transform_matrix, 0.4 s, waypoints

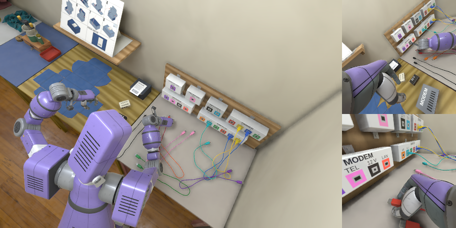R 658 -203 14, 61 1 -79, 1 -100 0, 16, tips 15 25 124, 15 68 125, 7 44 74, -10 40 66. L 458 220 264, 0 -1 -100, -82 57 -1, 15, tips 15 -25 124, 15 -68 125, 6 -43 75, -10 -40 67. Base. Camera -33 -281 1251, 51 5 -86, 27 -96 10
right matrix: 0.789 0.008 0.614 0.658 0.003 -1.000 0.009 -0.203 0.614 -0.005 -0.789 0.014; gripper: 0.016; thumb: 0.015 0.025 0.124; index: 0.015 0.068 0.125; middle: 0.007 0.044 0.074; ring: -0.010 0.040 0.066
left matrix: -0.573 -0.820 0.002 0.458 -0.820 0.573 -0.007 0.220 0.005 -0.006 -1.000 0.264; gripper: 0.015; thumb: 0.015 -0.025 0.124; index: 0.015 -0.068 0.125; middle: 0.006 -0.043 0.075; ring: -0.010 -0.040 0.067
base: 0.000 0.000 0.000

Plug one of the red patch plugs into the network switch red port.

right matrix: 0.791 0.009 0.611 0.657 0.004 -1.000 0.009 -0.203 0.611 -0.005 -0.791 0.011; gripper: 0.000; thumb: 0.016 0.043 0.120; index: 0.017 0.052 0.121; middle: 0.007 0.044 0.070; ring: -0.010 0.040 0.062
left matrix: -0.573 -0.820 0.001 0.458 -0.819 0.573 -0.007 0.219 0.005 -0.005 -1.000 0.263; gripper: 0.016; thumb: 0.015 -0.025 0.125; index: 0.016 -0.068 0.126; ring: -0.010 -0.041 0.066
base: 0.000 0.000 0.001
